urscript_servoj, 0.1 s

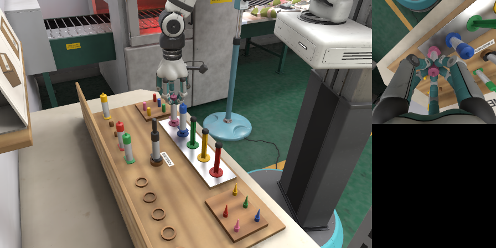R joints -6 41 113 0 27 -16, 529 51 125, -1 -1 -100, 92 38 -1, 16, tips 0 -17 145, 15 -5 145, 9 12 144, -9 13 144, -16 -4 145. Torso joints 790. Base. Camera 554 879 588, -7 -82 -56, -100 8 1
servoj([-0.1071, 0.7106, 1.9664, -0.0072, 0.4734, -0.2805])
rq_move(230)
set_thumb([0.000, -0.017, 0.145])
set_index([0.015, -0.005, 0.145])
set_middle([0.009, 0.012, 0.144])
set_ring([-0.009, 0.013, 0.144])
set_little([-0.016, -0.004, 0.145])
set_torso([0.790])
set_base([0.000, 0.000, 0.0000])

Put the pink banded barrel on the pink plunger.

servoj([-0.1070, 0.7337, 1.9653, -0.0056, 0.4607, -0.2831])
rq_move(254)
set_thumb([0.000, 0.001, 0.134])
set_index([-0.009, 0.003, 0.128])
set_middle([-0.006, -0.008, 0.128])
set_ring([0.006, -0.008, 0.128])
set_little([0.009, 0.003, 0.128])
set_torso([0.788])
set_base([0.000, 0.000, 0.0001])
